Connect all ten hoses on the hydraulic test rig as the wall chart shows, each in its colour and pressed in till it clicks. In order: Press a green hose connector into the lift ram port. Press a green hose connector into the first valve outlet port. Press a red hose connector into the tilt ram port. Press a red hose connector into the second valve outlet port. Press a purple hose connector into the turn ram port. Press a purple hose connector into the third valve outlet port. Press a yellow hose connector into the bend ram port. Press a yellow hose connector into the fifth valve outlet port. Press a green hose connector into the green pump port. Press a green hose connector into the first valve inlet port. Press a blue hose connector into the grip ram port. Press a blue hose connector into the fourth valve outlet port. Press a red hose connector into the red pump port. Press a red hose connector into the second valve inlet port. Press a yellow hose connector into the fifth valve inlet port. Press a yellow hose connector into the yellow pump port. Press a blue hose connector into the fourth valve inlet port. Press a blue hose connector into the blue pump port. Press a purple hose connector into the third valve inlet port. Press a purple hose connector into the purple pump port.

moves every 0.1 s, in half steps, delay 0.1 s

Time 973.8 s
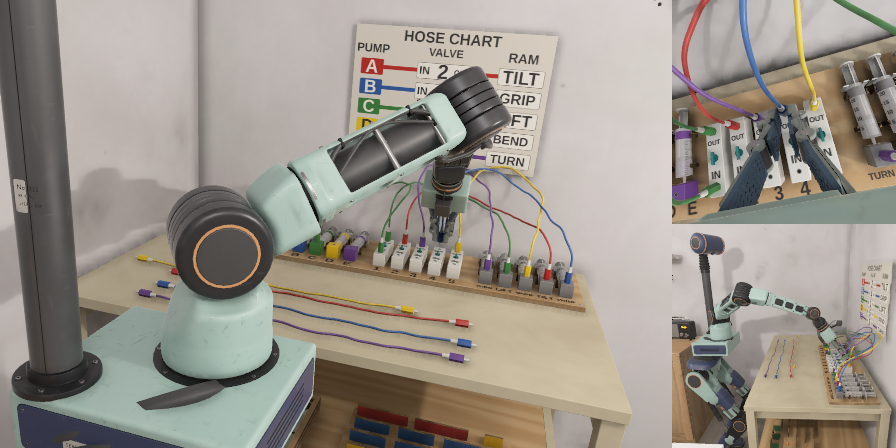C517 R566600560514580558596503472011e542518436

R500512500503500497500
R499512501
R500508500
R500510500
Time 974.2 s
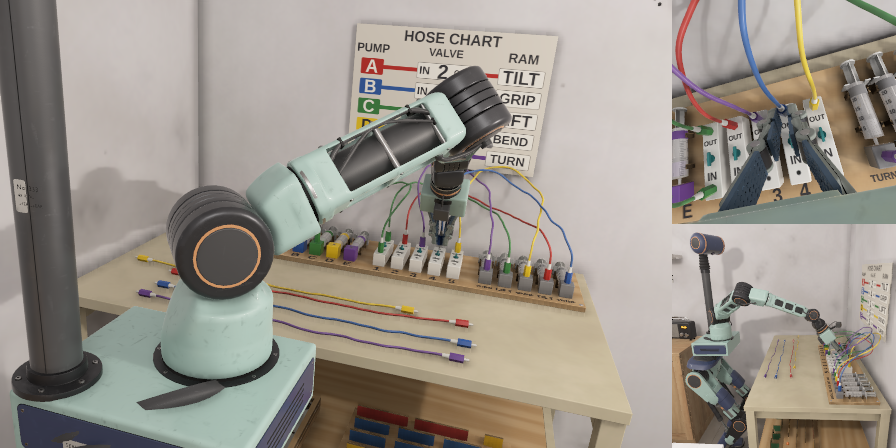C517 R566602560515579559596502472011e542518436

R501512499
R499510499
R499508499
hold
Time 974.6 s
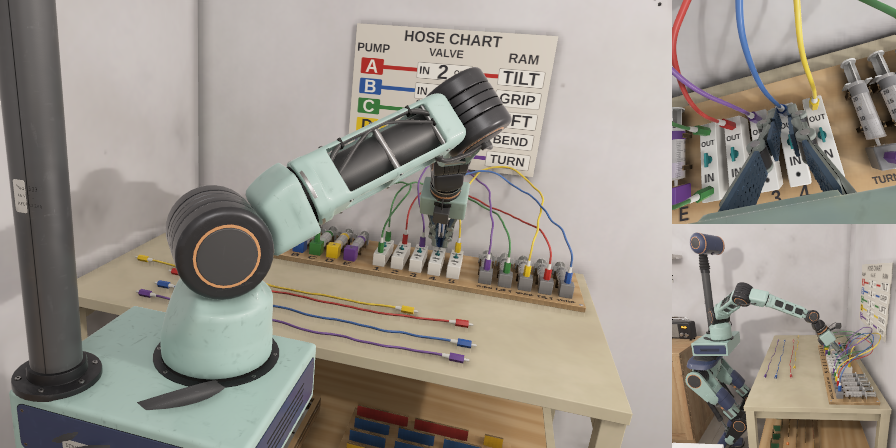C517 R566604560515579560596502472011e542519436

hold
R499512499
R497518497
R497524497497500500500
R497526497
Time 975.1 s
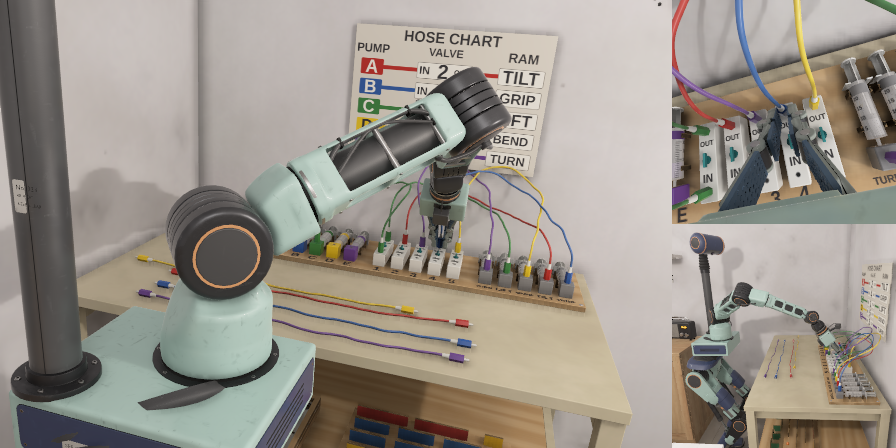C517 R566604560516578560596502472011e542519436

R500526497
hold
hold
hold
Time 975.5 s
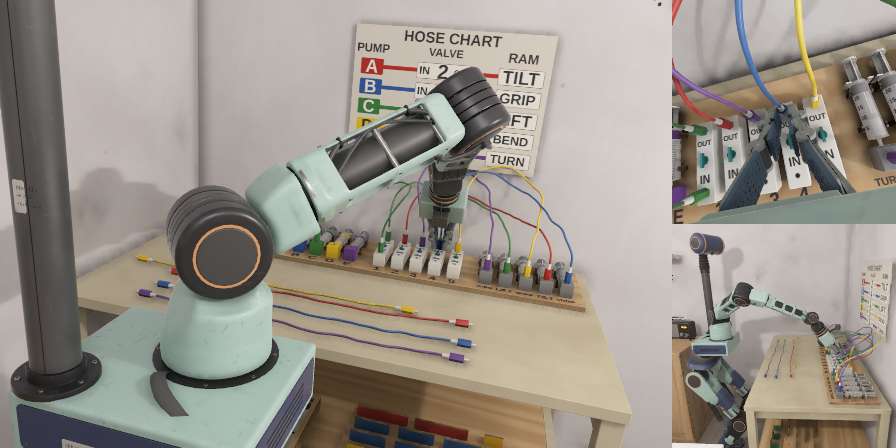C517 R566605560516578561596501473011e542519436

R499508499499500501500
R499498499500500500500
R499496499500500500500
hold
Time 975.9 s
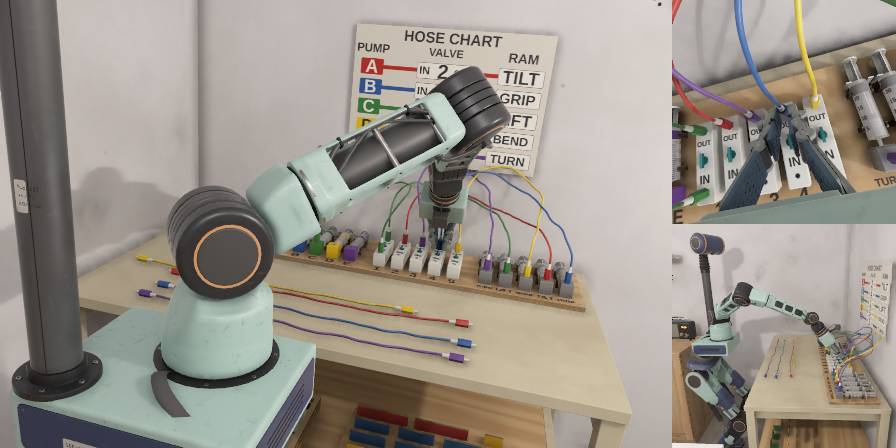C517 R566605560516578561596501473011e542518436

hold
R499498499500500500517
hold
R500498500
hold
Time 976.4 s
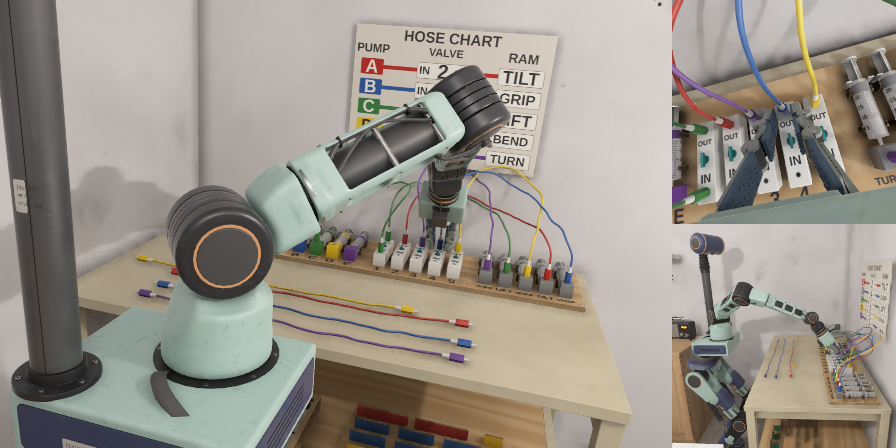C517 R566605560516578561596501473027e542518436

hold
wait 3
R496480487498502504500
R487458471495508510500
R467442454490514519500
